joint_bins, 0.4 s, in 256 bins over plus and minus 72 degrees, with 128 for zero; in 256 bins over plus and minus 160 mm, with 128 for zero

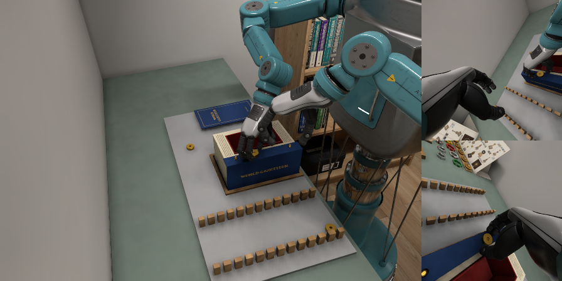R joints 88 14 -98 98 49 -63 64, 479 53 128, 0 -1 -100, 85 53 -1, 37, tips 15 20 124, 24 71 125, 6 72 126. L joints 82 57 -54 115 76 -83 28, 482 229 311, 0 0 -100, -90 43 0, 46, tips 15 -16 124, 24 -77 125, 7 -77 125. Torso joints 359. Base. Camera 756 698 748, -18 -75 -64, -96 28 -5

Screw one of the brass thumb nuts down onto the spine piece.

130 132 127 115 174 156 44 95 128 130 128 128 128 128 129 127 128 128 128 128 128 128 128 128 121 128 128 128 128 128 128 128 128 128 128 128 128 128
